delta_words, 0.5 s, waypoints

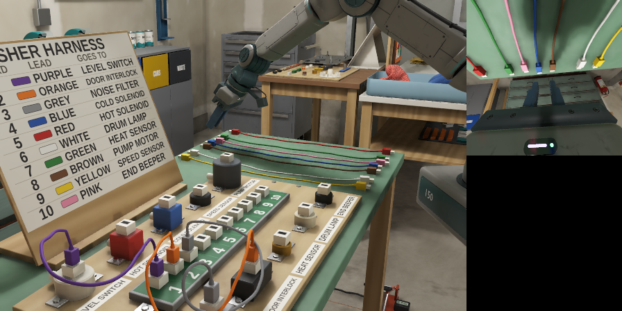R -56 344 1393, -51 83 20, -41 -3 -91, 23. Base. Camera 417, 0 30 95, 100 0 0

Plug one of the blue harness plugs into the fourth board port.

R down 3 away 12 tipaway 1 ccw 1 tipright 1 B500500500
